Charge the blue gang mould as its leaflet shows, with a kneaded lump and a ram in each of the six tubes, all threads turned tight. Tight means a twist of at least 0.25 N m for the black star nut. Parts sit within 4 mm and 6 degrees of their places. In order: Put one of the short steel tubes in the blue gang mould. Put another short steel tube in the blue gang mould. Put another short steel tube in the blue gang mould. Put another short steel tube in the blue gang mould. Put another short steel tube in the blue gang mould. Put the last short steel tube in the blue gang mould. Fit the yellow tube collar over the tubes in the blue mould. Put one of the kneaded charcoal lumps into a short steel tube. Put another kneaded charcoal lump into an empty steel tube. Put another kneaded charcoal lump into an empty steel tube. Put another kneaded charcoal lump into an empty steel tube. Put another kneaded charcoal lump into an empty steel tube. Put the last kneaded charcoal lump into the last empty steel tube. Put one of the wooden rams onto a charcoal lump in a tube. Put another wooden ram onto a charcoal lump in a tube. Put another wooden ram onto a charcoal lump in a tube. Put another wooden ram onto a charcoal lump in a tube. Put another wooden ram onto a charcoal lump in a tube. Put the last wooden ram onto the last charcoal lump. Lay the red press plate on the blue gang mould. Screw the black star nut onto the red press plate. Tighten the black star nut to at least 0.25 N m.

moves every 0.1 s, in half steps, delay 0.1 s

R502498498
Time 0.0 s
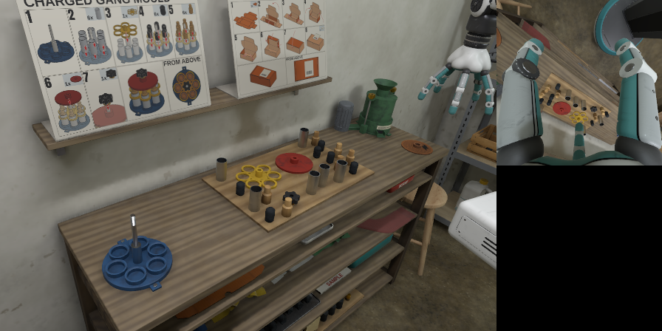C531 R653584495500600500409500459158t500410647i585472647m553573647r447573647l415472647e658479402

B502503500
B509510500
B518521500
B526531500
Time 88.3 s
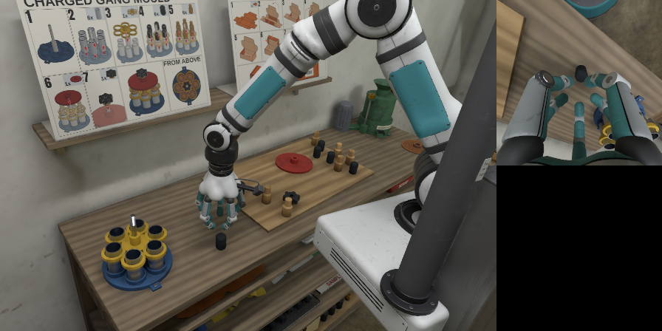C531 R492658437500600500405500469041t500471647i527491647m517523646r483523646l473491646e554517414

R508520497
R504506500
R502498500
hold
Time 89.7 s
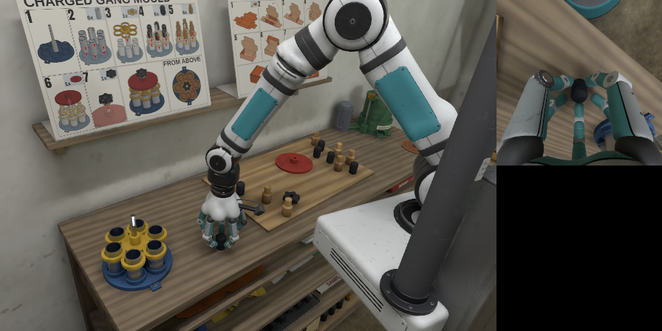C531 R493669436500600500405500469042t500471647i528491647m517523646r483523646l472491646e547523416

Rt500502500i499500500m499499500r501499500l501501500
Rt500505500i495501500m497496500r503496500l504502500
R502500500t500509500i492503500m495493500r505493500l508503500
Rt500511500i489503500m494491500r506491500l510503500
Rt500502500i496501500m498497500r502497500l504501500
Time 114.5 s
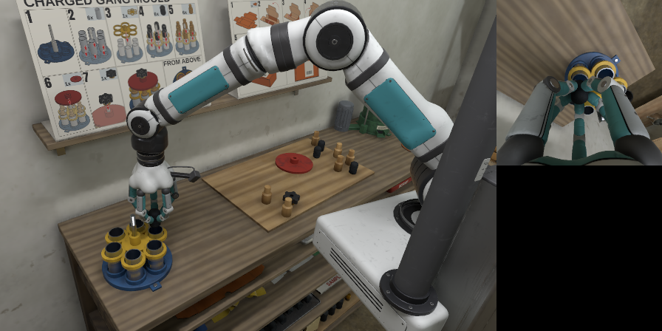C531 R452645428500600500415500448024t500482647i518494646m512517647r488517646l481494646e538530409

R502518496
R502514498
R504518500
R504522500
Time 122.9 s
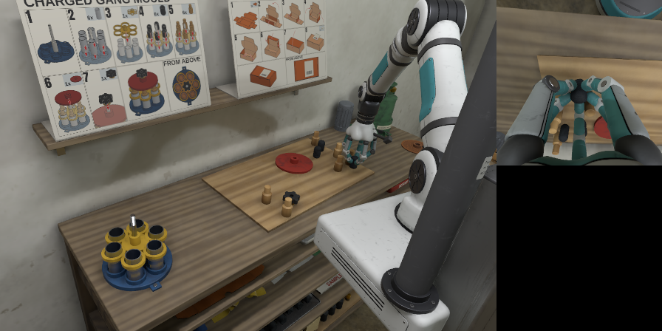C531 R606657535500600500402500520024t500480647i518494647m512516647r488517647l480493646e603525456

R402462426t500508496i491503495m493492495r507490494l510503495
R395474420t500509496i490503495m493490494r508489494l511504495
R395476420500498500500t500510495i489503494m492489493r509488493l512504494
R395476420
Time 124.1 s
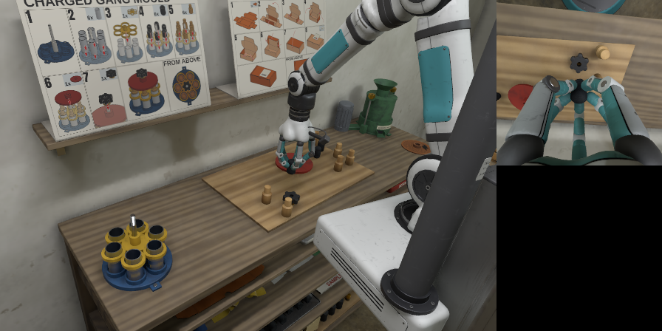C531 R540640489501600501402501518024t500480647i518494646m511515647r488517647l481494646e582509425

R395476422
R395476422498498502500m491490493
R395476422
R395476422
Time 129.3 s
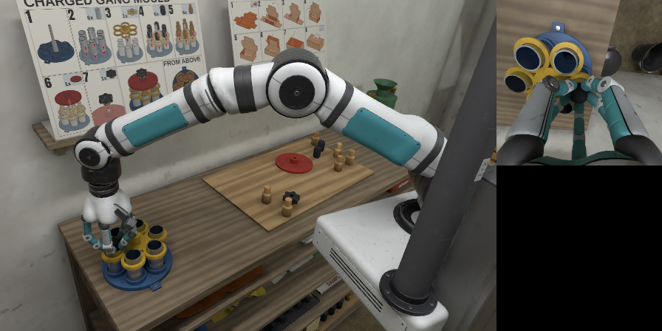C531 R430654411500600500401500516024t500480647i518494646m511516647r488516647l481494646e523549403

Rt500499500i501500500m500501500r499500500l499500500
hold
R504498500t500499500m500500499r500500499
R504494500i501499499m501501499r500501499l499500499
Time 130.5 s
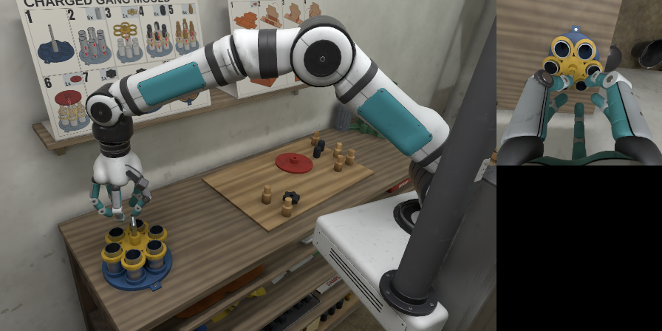C531 R439632419500600501402499518043t500471647i527491646m517523647r483524646l472491647e534533406

R592512591502508500500
R590512593502510500500
R590512593502510500500
R592512591502510502500
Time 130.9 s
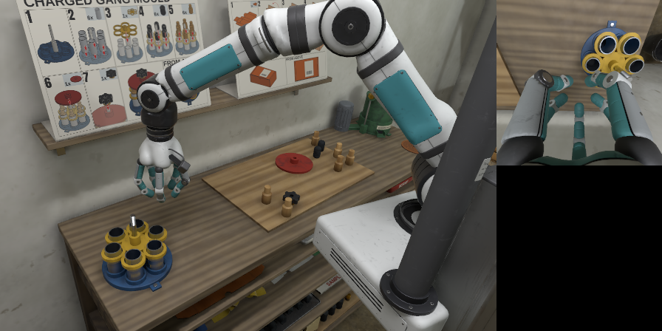C531 R458633439499600502403498525043t500471647i527491647m517523647r483524646l473491647e546523412

R592512591502510502500
R592510593502508500500
R590510593502508500500
R590512591502510500500
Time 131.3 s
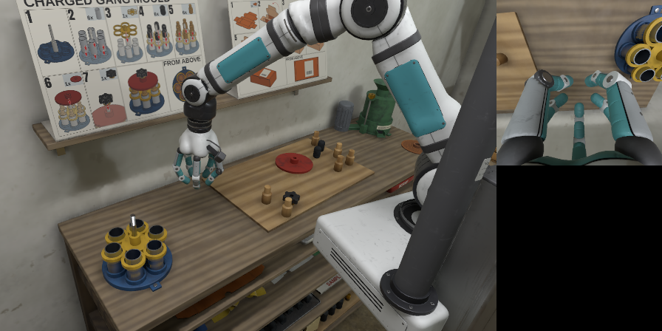C531 R478636459498600502405497532043t500471647i527491647m517523647r483524646l473491647e556518419

R592512591502510500500
R592512591502510500500
R590512593504510500500
R590512593504508500500
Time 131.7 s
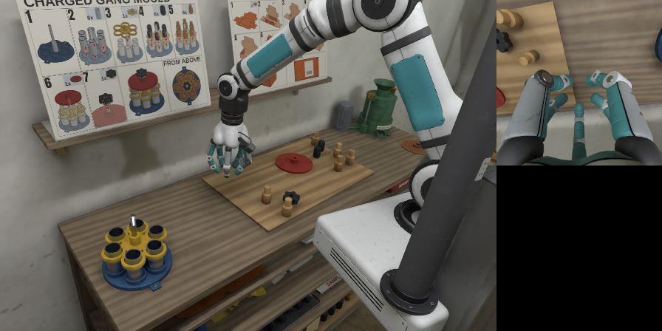C531 R500640481497600503408496539043t500471647i527491647m517523647r483524646l473491647e565516428

R592512591502508500500
R592512591502510502500
R590512591504510502500
R590512591504510500500
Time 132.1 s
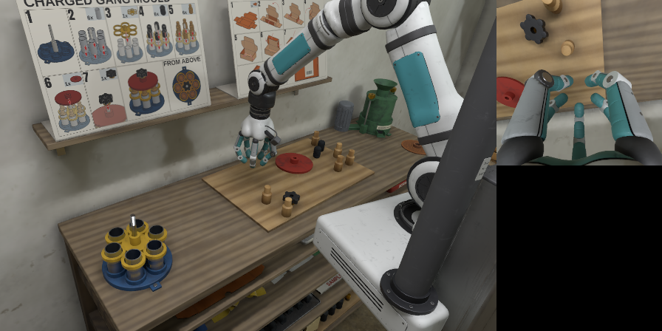C531 R517642499497600505411495545043t500471647i527491647m517523647r483524646l473491647e570516434

R590512593502510500500
R592512593502508500500
R592512591502508500500
R590512591504510500500
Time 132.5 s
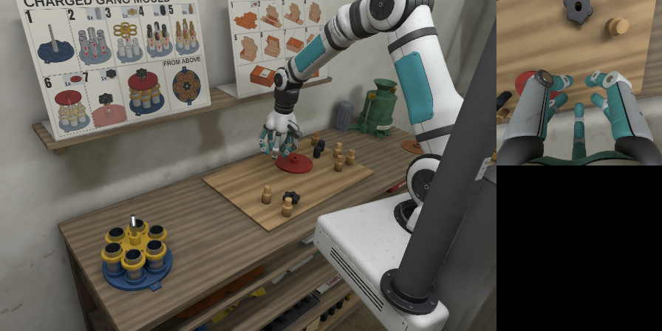C531 R539646521497600506414494551043t500471647i527491647m517523647r483524646l473491647e578521447

R590512591504510500500
R592512591502510500500
R592512591502510500500
R590512591504510500500
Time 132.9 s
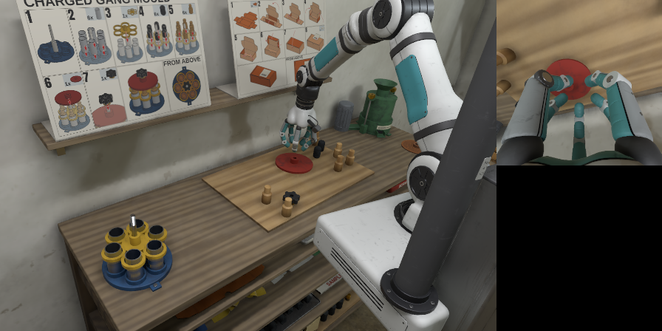C531 R556649539497600507418493556043t500471647i527491647m517523647r483524646l473491647e583526455

R585512585504508500500
R576514578504508500500
R563518563502506500500
R548524548502504500500
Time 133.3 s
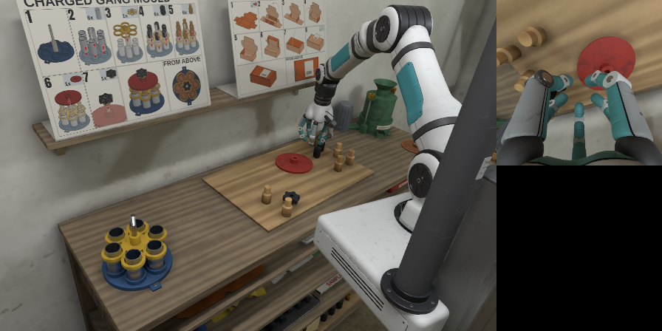C531 R576652559497600509422492562043t500471647i527491647m517523647r483524646l473491647e592539468

R530528530502504500500
R515528513
R506518504
hold
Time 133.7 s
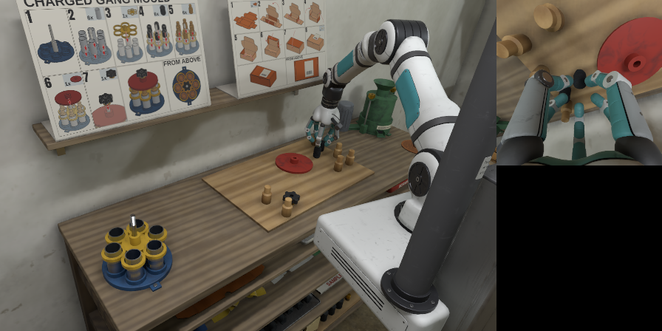C531 R582659565498600510423492564043t500471647i527491647m517523647r483524646l473491647e593544471

hold
hold
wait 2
R500498498
R498498496
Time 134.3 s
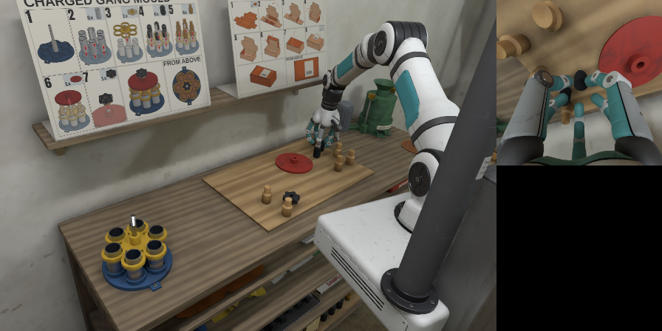C531 R582659565498599510423492564043t500471647i527491647m517523647r483524646l473491647e593544471

hold
hold
hold
R500516498
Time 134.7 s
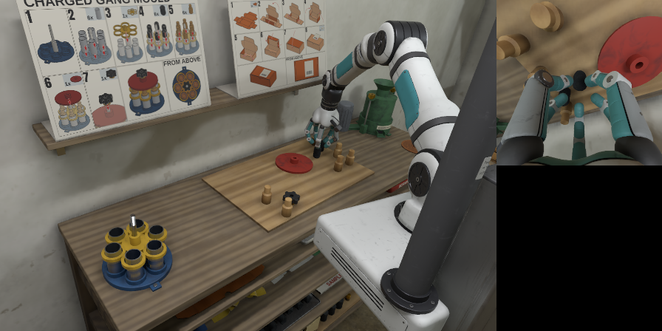C531 R581659565498599510423492564043t500471647i527491647m517523647r483524646l473491647e593544471

R498532498
R496538498
R498532498
R500518498
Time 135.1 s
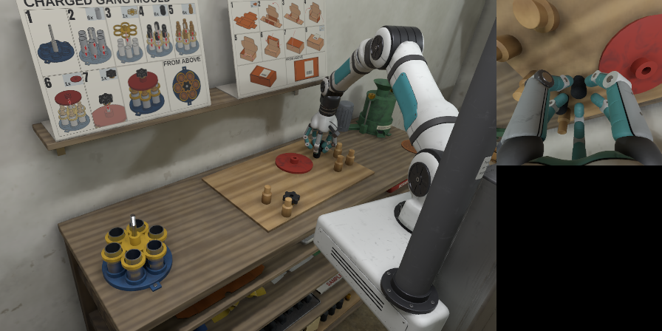C531 R581666565498600510423492564043t500471647i527491647m517523647r483524646l473491647e592548474

R502504498
hold
hold
Rt500502500i498501500m499498500r501499500l502501500
R500500500t500505500i495502500m497496500r503496500l506502500
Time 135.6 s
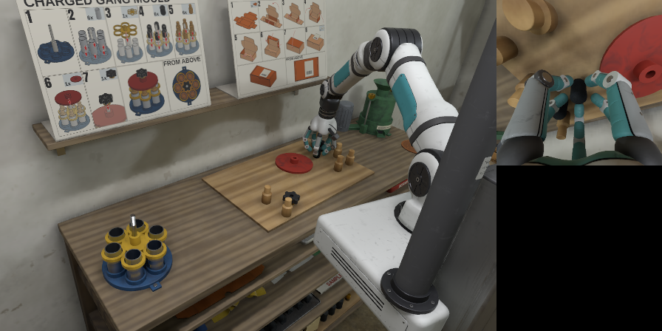C531 R581667565498599510423492564042t500471647i527491647m517523647r483524646l473491647e592548474

Rt500509500i492503500m495493500r505493500l509503500
Rt500511500i490503500m493491500r506491500l511503500
Rt500505500i495502500m497495500r506491500l506502500
Rt500505500i494502500m496495500r503496500
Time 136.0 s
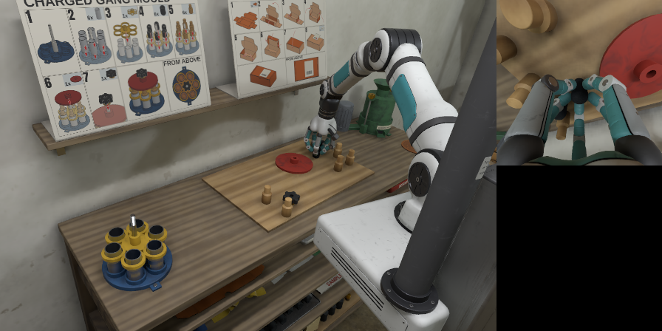C531 R581667565498599510423492564026t500480647i520494648m512517648r487517648l480494648e592549474

Rt500503498i495501497m497496497r502497498l506502497
R502496496t500507496i490503494m494492494r505494494l511503494
R495482490t500510494i486504492m491488491r508489492l515505491
R486464481i487504493m492489493
R466460455r507490494
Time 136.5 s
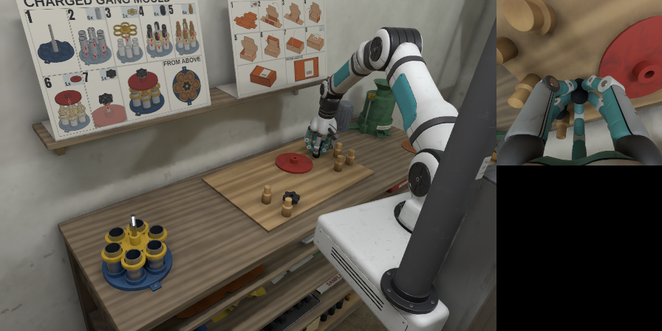C531 R580666564498599510423492564024t500481647i519494647m512516647r488517646l481494647e592547473

R446466430l513504493
R429472411500498500500t500508496
R422478404
R422482402498498500500
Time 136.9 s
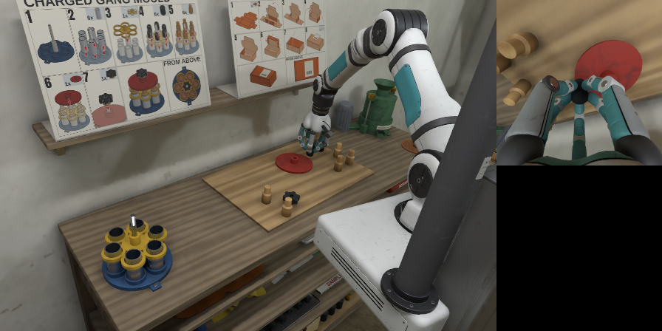C531 R567658549498599511423491563024t500481646i519494647m512516647r488517646l482494647e586532461

R422484402
R422484402498498500500
R424482402
R424482402
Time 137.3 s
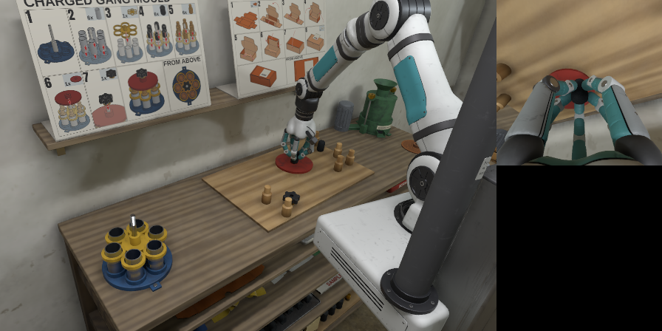C531 R549655528498599510422492562024t500481646i519494647m512516647r488517646l482494647e578523450

R424482404498498502500
R424482404
R424482402498498500500
R424484402
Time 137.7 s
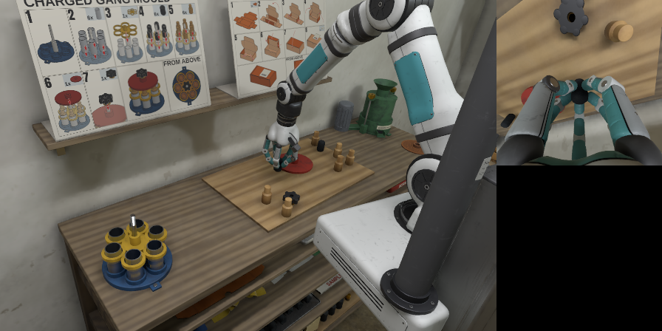C531 R534652510497600510422492562024t500481646i519494647m512516647r488517646l482494647e574519441

R424484402
R424482404498498502500
R424482404
R424482404498498500500
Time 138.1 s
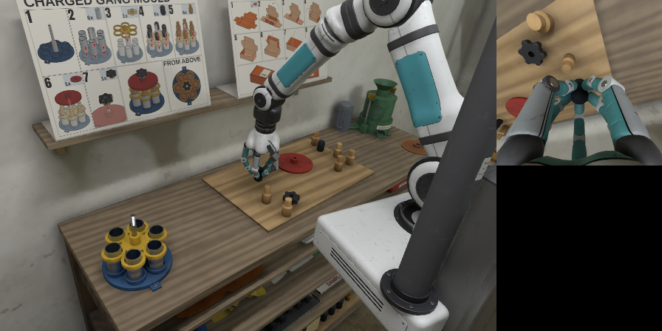C531 R514648486497600509421492561024t500481646i519494647m512516647r488517646l482494647e568514428

R424482402
R422482402
R424482402498498502500
R424482404
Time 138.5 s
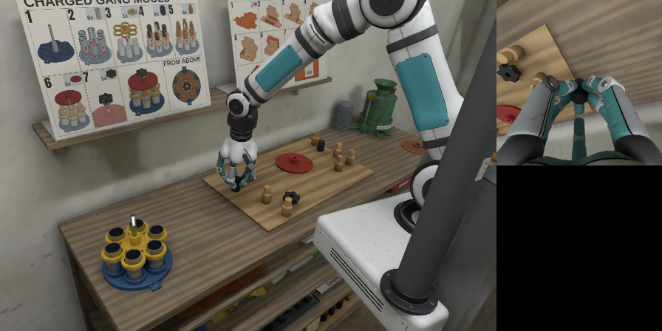C531 R497645465498600509420493560024t500481646i519494647m512516647r488517646l482494647e562514419

R424482404498498500500
R424484404
R424484404500498500500
R424484402500498502500
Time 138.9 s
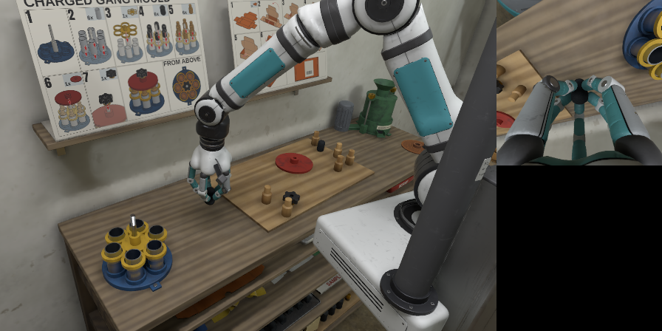C531 R481642447498600509420493559024t500481646i519494647m512516647r488517646l482494647e557515413

R424484402498498502500
R430492407
R435498417
R446506432
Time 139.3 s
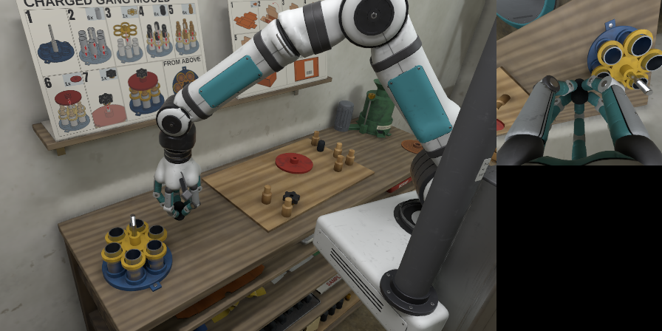C531 R464640427498600509419493558024t500481646i519494647m512516647r488517646l482494647e549519406

R460514447
R475520466
R486522479
R495514492
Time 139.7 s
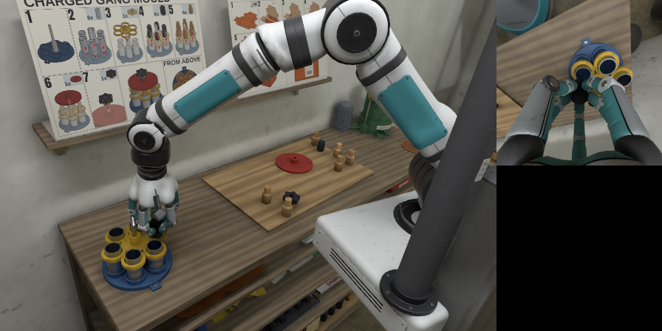C531 R454643414498600508419493558024t500481646i519494647m512516647r488517646l482494647e541526401

hold
R502496500500498502500
hold
hold
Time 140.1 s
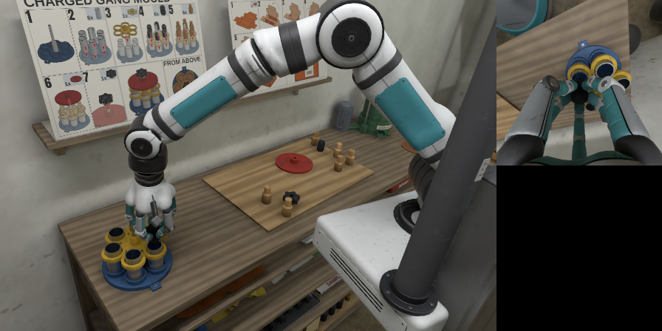C531 R453645414497600508419493558024t500481646i519494647m512516647r488517646l482494647e541526401

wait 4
R504498500
hold
R504496502
hold
R504498500
Ri486503493m493488494r506490495
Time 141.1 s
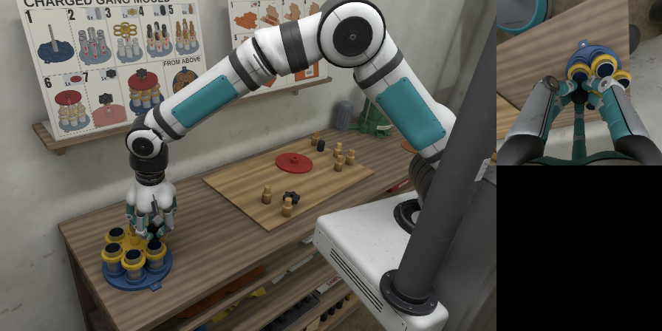C531 R454645414497600508419493558024t500481646i519494647m512516647r488517646l482494647e541526401

hold
R502508498
R502520498
R502524498
R504522500
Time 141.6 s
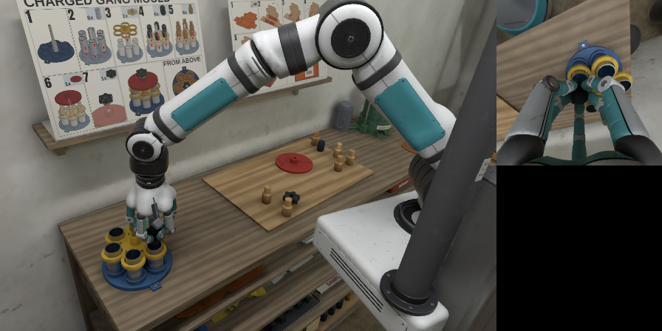C531 R454647414497600508419493558024t500481646i519493647m512516647r488516646l482494647e540527401

R504524500
R504524500
R502514500
hold
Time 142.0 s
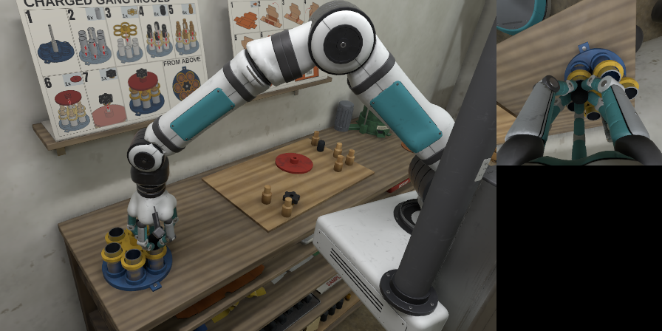C531 R454653414497600508419493558024t500481646i519493647m512516647r488516646l482494647e537529402

hold
hold
Rt500504498i493502497m496494497r503495498l506502497
R502500500t500501500i499500500m500499500r500499500l501500500
Rt500499500i501500500m500501500r500501500l499500500
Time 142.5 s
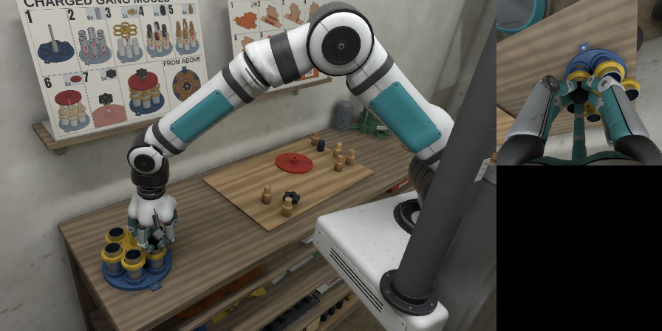C531 R454653414497600508419493558025t500480647i519493647m512516647r488517647l481494647e537529402

Ri501500500m501501500r500501500
Rt500499499r500501499l500500499
R504496498i502499500m501501499r499501499l499500499
R504476498t500495500i506498500m503504499r497504499l495498499
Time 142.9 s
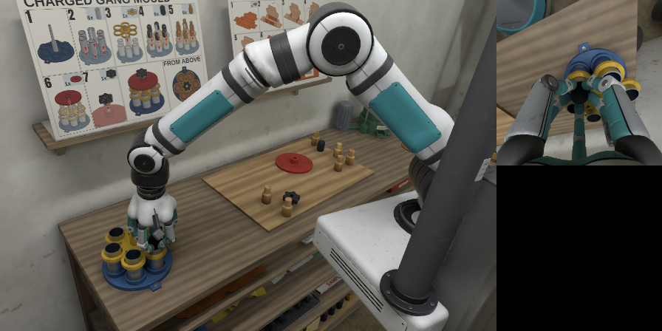C531 R454653414497600508419493558028t500479647i520493647m513518647r487518647l480494647e537529402

R510452499t500492500i510497499m505507499r495506499l490497499
R538436501i507498500m504506500r496505500l493497500
R571434506500500498500i504499500
R598452524502498498500
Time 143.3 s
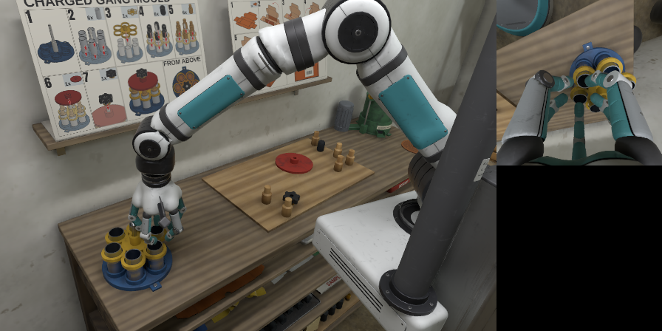C531 R459644414497600508419493558042t500471646i528491646m517523647r483523646l472491646e543524401

R610478545502496498500
R604498572502494498500
R590506593502492498500
R579508606502490498500
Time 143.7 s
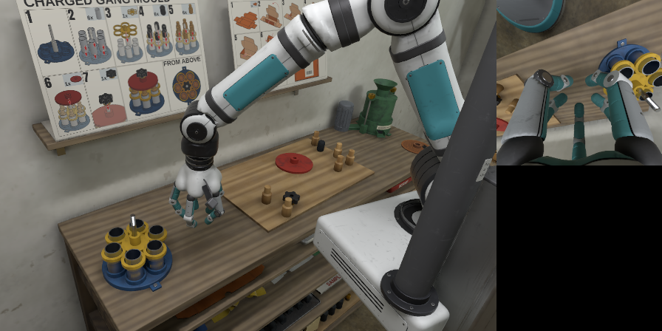C531 R481640426498600509416493554043t500471646i528491646m518524647r483524646l472490647e558513404

R575508610504488498500
R575508610504488498500
R575508608504490498500
R575508608504490498500
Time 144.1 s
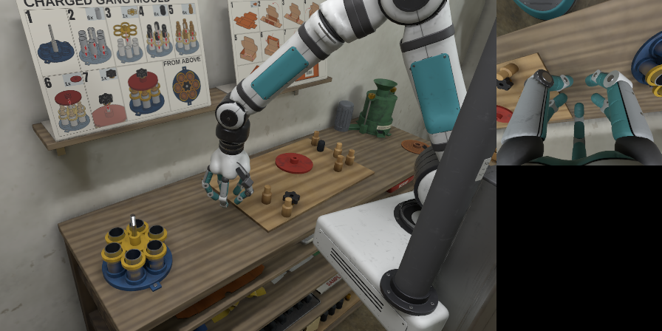C531 R499642452498599511412493546043t500471646i528491646m518524647r483524646l472490647e568510413

R575508608504490498500
R575508610504488498500
R577510610504488498500
R575510610506490498500
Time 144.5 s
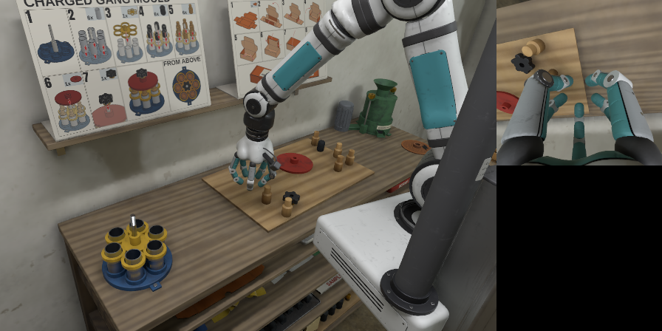C531 R516644475498599512408494538043t500471646i528491646m518524647r483524646l472490647e572510421

R575508610506490500500
R575508610504490500500
R575508610504488498500
R573508611504488498500
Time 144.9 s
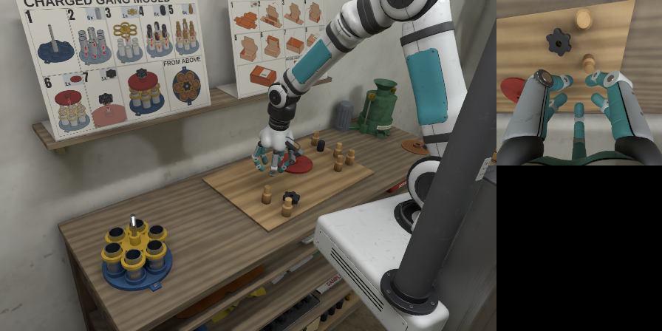C531 R530646496497599514405493532043t500471646i528491646m518524647r483524646l472490647e575512428

R573508611506490498500
R575508610506490500500
R575508610504490500500
R575508610504490498500
